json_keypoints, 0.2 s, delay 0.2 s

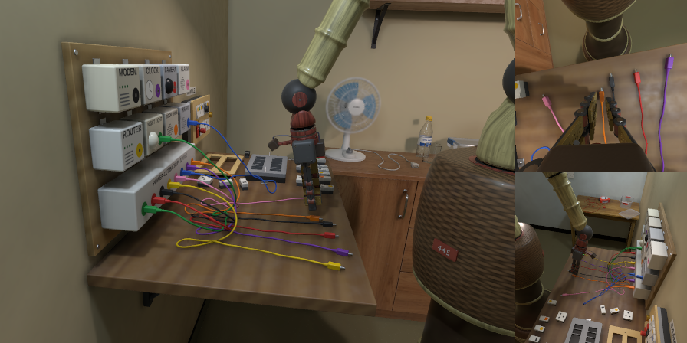R 390 -261 57, -22 3 -97, 57 81 -10, 18. Base. Camera 859 451 405, -38 -87 -31, -92 38 4
{"arm": {"points": [416.5, -264.9, 174.4, 379.2, -276.3, 59.4, 400.9, -245.6, 55.5]}, "base": [0.0, 0.0, 0.000]}

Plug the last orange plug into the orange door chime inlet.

{"arm": {"points": [422.3, -268.3, 157.5, 385.1, -279.8, 42.4, 406.7, -249.1, 38.5]}, "base": [0.1, -0.1, 0.000]}
